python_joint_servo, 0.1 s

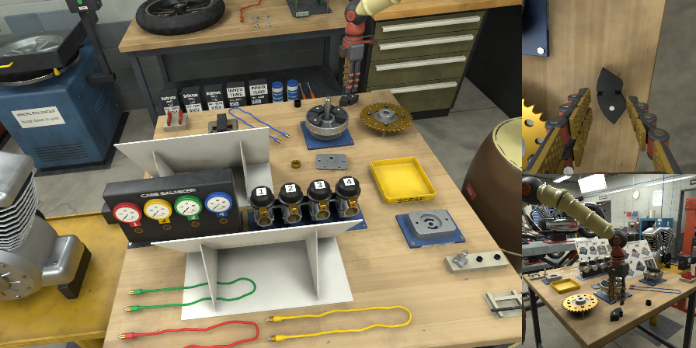R joints 39 31 24 69 0 56 -54, 573 -430 92, 0 0 -100, 27 -96 0, 44. Torso joints 255. Base. Camera 806 825 810, 9 -72 -69, -100 -5 -8
arm.servo_j([0.673, 0.538, 0.426, 1.205, 0.006, 0.969, -0.949])
arm.gripper.move(0.044)
torso.move(0.255)
base.move(0.000, 0.000, 0.000)

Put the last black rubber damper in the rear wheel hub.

arm.servo_j([0.672, 0.540, 0.437, 1.211, 0.001, 0.943, -0.945])
arm.gripper.move(0.058)
